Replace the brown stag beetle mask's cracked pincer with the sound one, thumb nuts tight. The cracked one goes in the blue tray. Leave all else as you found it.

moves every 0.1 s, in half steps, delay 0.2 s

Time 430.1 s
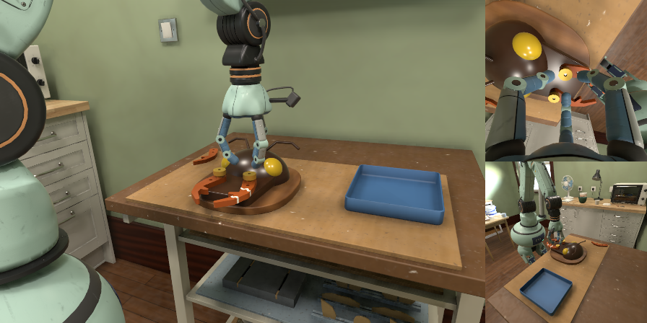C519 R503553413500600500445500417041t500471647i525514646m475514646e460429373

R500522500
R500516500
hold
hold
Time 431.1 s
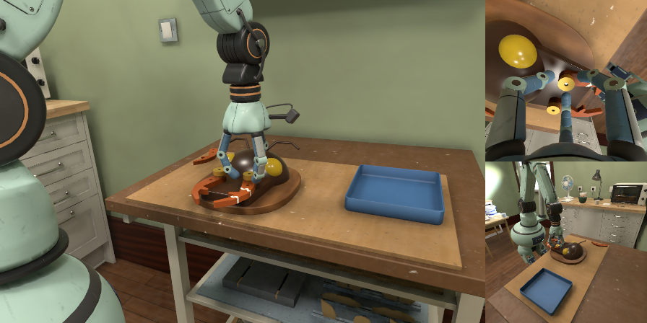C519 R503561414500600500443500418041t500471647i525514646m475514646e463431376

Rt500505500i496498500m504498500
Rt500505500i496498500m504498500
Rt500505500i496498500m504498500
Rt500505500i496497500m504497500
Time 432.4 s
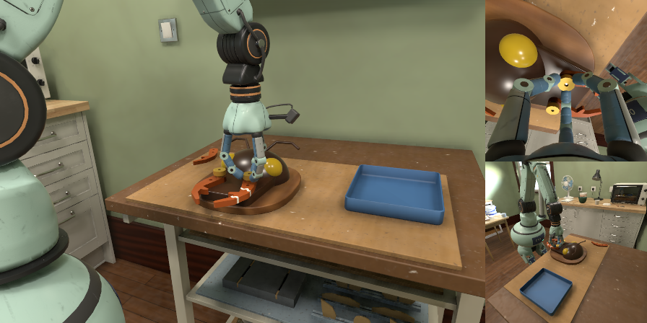C519 R503561414500600500447500415022t500481646i516510646m484509646e463431377

R500500500500454500500
R500500500500420500500t500513494i486491492m514492492
R500500500500394500500
R501500498500386500500t500514494i484490491m516491491
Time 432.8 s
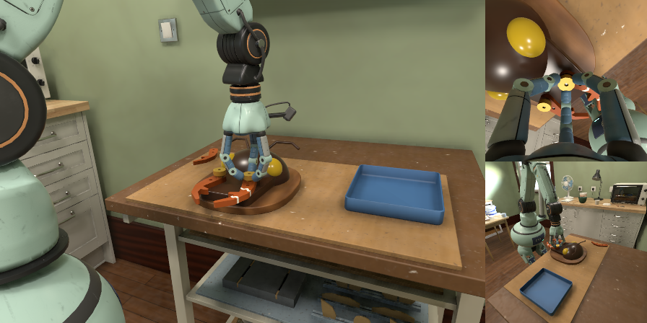C519 R503561414500600500477500403022t500481646i517510646m484509646e463431377

R501500498500384500500t500516493i482489490m518490490
R500500500500386500500t500516492i481488489m519490489
R502500501500386500500
R502500501500384500500
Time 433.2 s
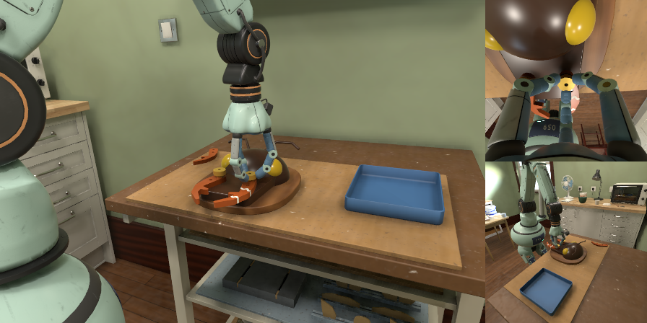C519 R503561413500600500558500418021t500481646i516510646m484509646e463431376

R502500501500386500500
R502500501500386500500
R502500501500386500500
R501500503500386500500
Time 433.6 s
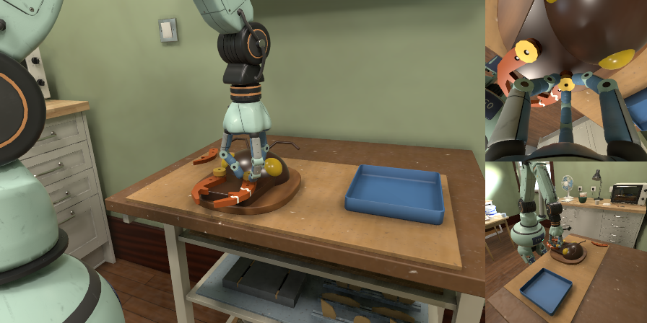C519 R503561413500600500600500491021t500482646i516510646m484509646e463431377

R501500503500384500500
R499500502500386500500
R499500502500386500500
R499500502500386500500
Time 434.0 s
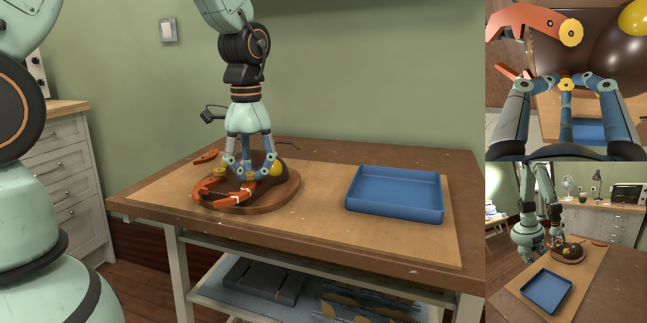C519 R503561413500600500571500570021t500481646i516510646m484509646e463432377

R499500502500384500500
R499500502500388500500
R499500502500388500500
R499500502500386500500
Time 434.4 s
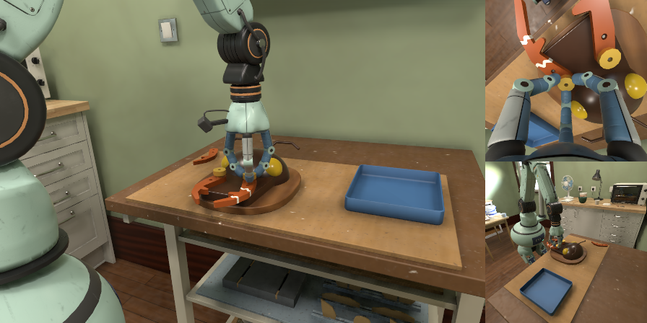C519 R503561413500600500504500600021t500481646i516510646m484509646e463432377

R497500501500384500500
R497500501500386500500
R497500501500384500500
R498500499500384500500
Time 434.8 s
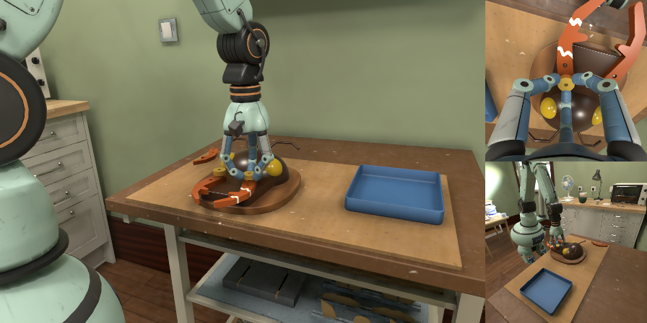C519 R503561414501600500420501561021t500481646i516510646m484509646e463431377

R498500499499386502500
R498500499499386502500
R498500499500412500500
R498500499500458500500
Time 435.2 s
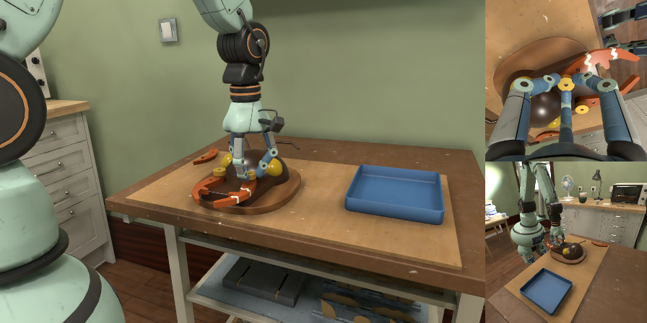C519 R503561414500600500402500478021t500481646i516510646m484509646e463431377

hold
hold
Rt500512494i486491492m514492492
R498500499500502500500t500504499i495497498m505497498
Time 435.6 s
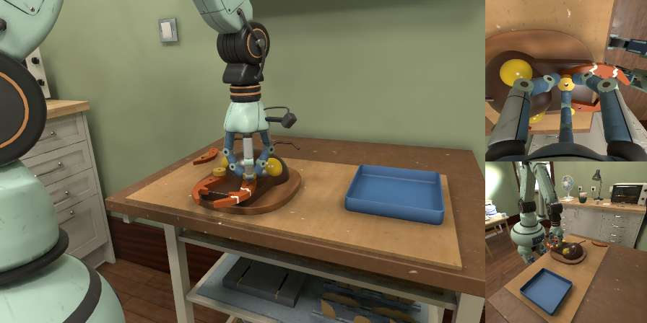C519 R503561414500600500413500450021t500481646i516509646m484509646e463431377

R498500499500506500500t500499500i501501500m499501500
R500500500500514500500t500497500i503502500m497502500
R500500500500550500500t500496500i504503500m496503500
R500500500500590500500t500494499i506504500m494503500
R500500500500608500500t500495500i504503501
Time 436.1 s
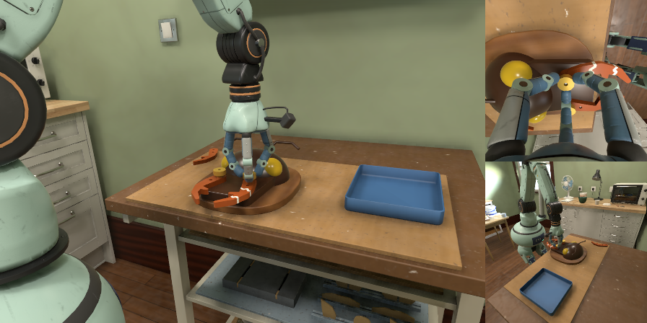C519 R503561413500600500412500453025t500479647i518510646m483510646e463431377

R502500501500610500500t500497500
R502500501500610500500
R500500500500610500500
R500500500500610500500
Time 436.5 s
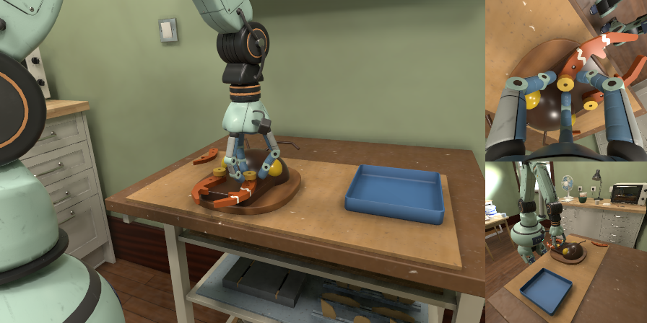C519 R503561413500600500402500518037t500473646i523513646m477513646e463431377

R500500500500610500500
R500500500500608500500
R500500500500612500500
R500500500500610500500
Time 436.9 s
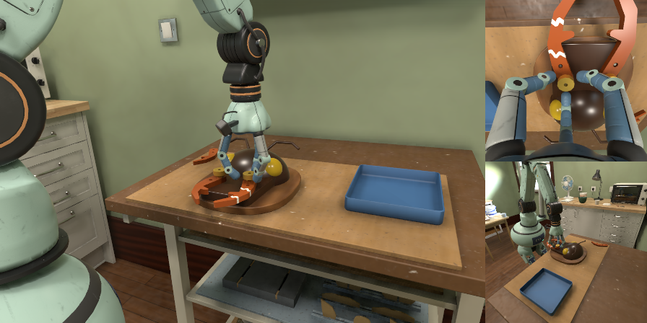C519 R503561413500600500456500590038t500473647i523514647m477513646e463431377

R500500500500610500500
R500500500500610500500
R500500500500610500500
R500500500500610500500
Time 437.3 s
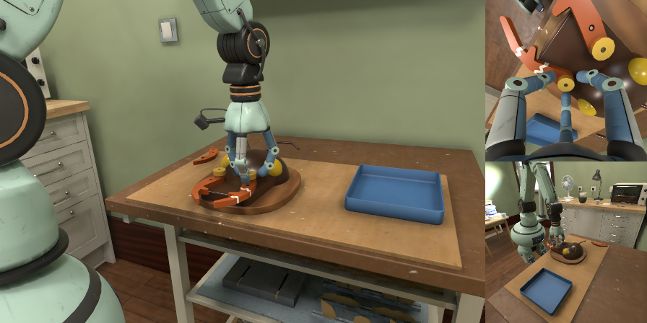C519 R503561413500600500537500593038t500473647i523514647m477513646e463431377

R500500500500612500500
R500500500500610500500
R500500500500612500500
R500500500501610498500
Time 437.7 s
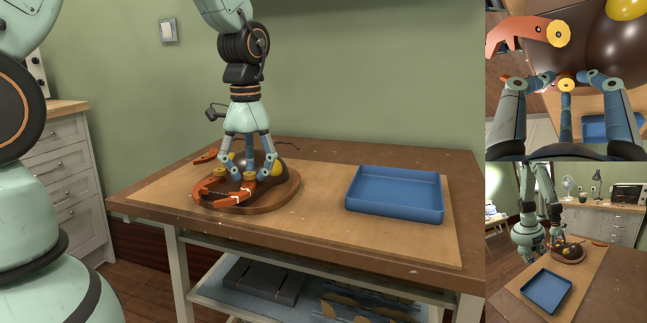C519 R503561413500600500590500544038t500473647i523514647m477513646e463431377

R500500500501610498500
R500500500500612500500
R500500500500612500500
R500500500500612500500
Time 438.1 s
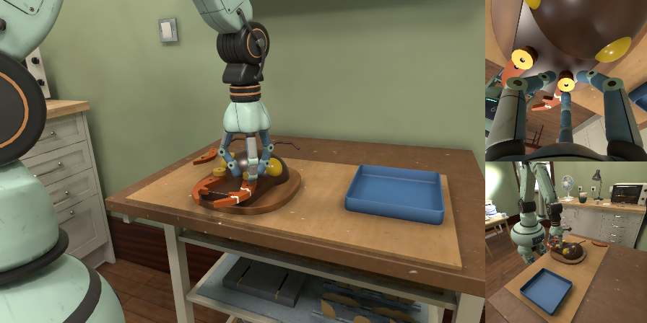C519 R503561414500600500588500453038t500473647i523514647m477513646e463431377

R500500500500604500500
R500500500500564500500
R500500500500524500500
hold
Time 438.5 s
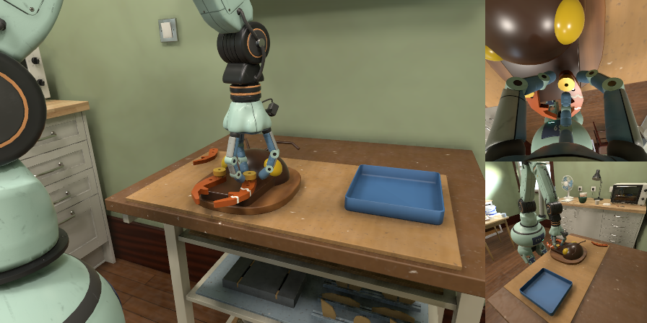C519 R503561414500600500527500404038t500473647i523514647m477513646e463431377

hold
R500500500500498500500t500505500i495497500m503498501
hold
R500500500500498500500t500505500m504498500
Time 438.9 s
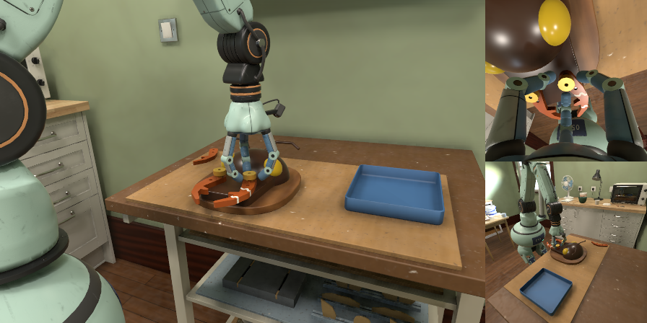C519 R503561414500600500516500401038t500473647i523514647m477513646e463431377

R500500500500496500500t500505500i495497500m505497500
R500500500500492500500t500505500i495497500m505497500
R500500500500486500500t500505500i499499500m505497500
R500500500500468500500t500503499i495497498m504498498
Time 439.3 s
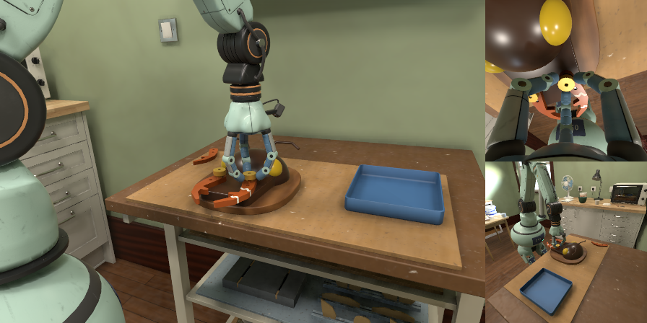C519 R503561414500600500518500402028t500479647i519511647m480511647e463431377

R500500500500448500500t500508496i488492493m511494494
R500500500500422500500t500512494i483489491m516492491
R500500500500398500500i485490491m515493492
R500500500500386500500i485489491m516493492
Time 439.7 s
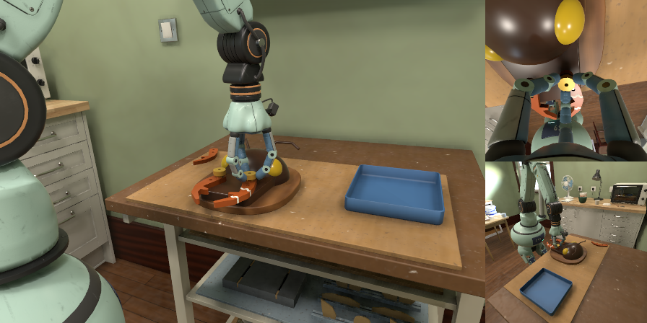C519 R503561414500600500541500409023t500481647i517511647m482509647e463431377

R500498500500386500500t500513494i483488490m518493491
R500498500500386500500t500515493i482487489m520492489
R500500500500384500500t500516492i481487488m521491488
R500498500500382500500
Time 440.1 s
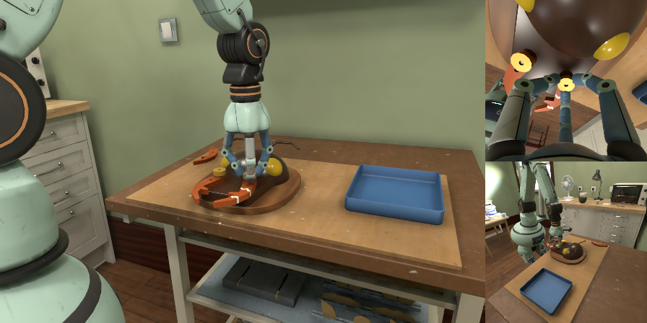C519 R503561414500600500594500467022t500481646i516510647m483508646e463431377

R500498500500384500500i481486488
R500498500500384500500
R500498500500384500500
R500498500500384500500
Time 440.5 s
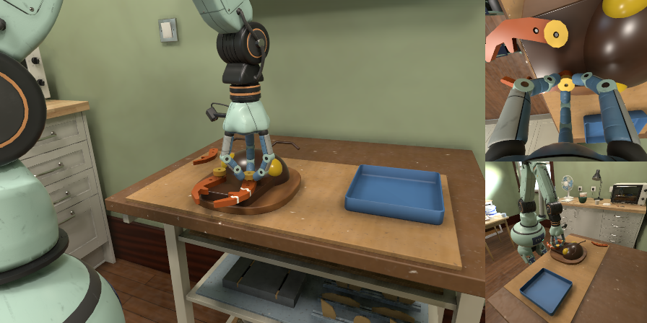C519 R503561413500600500586500550021t500482646i516510646m483508646e463431376

R500498500500386500500
R499498502500386500500
R499498502498386499500
R499498502498384499500m521492489
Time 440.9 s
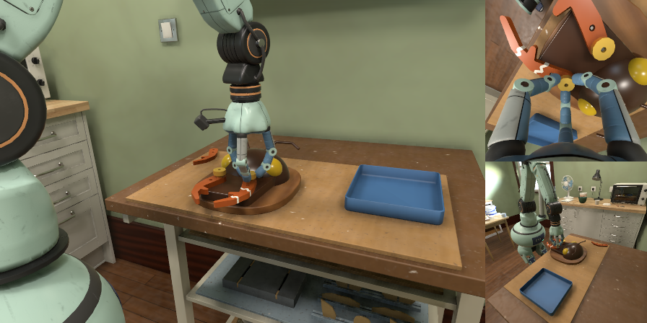C519 R503561413500600500517500599021t500482646i516510646m483509646e463431376

R499498502500384500500
R500498500500386500500
R500498500500384500500
R499498502500386500500
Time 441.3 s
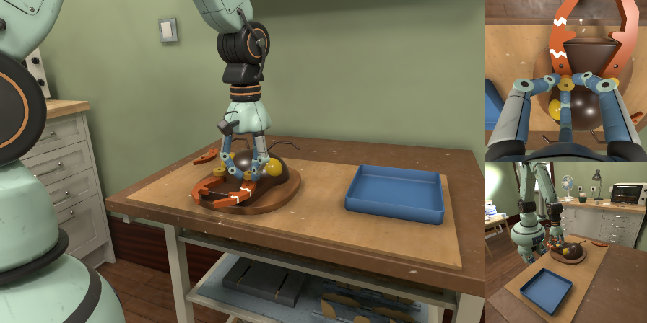C519 R503561413500600500436500577021t500482646i516510646m483509646e463431377

R499498502500384500500
R500498500500384500500
R500498500500392500500
R500498500500432500500
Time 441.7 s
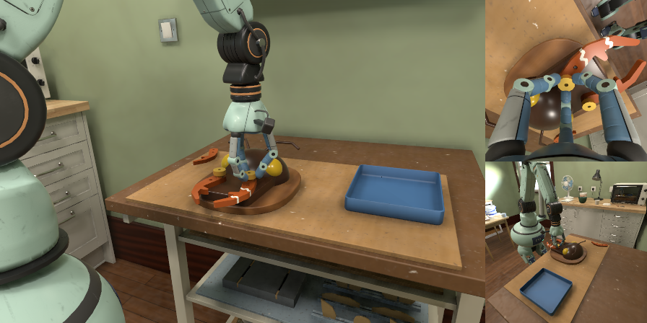C519 R503561414500600500400500500021t500482646i516509647m484509646e463431377

R500498500500476500500
Rt500513493i483488490m517493491
Rt500511495i486490492m514495493
hold
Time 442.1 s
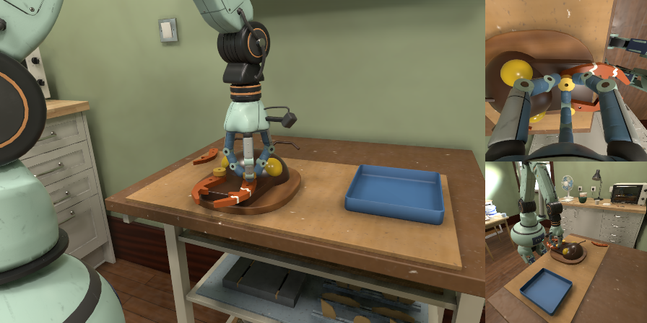C519 R503561414500600500413500451021t500482646i516509647m484509646e463431377

hold
R498498499
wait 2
Rt500506498i493495497m508497497
R498498499500502500500t500501500i499500500m501500500
R498498499500504500500t500498500i502501500m498501500
R500498500500514500500t500496500i503502500m497502500
R500500500500552500500t500493499i506504499m494504499
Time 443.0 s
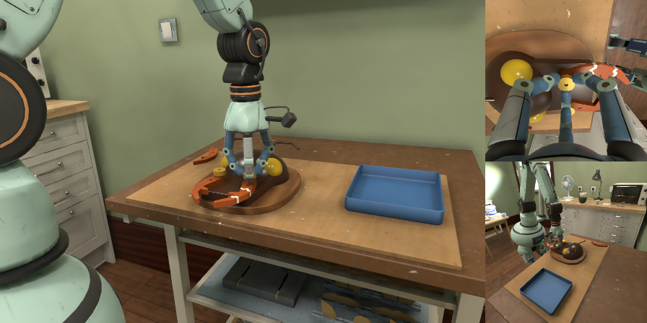C519 R503561414500600500413500451023t500480647i517510647m483509647e463431376

R500500500500590500500t500493499m494504500
R500500500500606500500t500496500i504502500m496502500
R500500500500612500500t500499500
R500500500500612500500
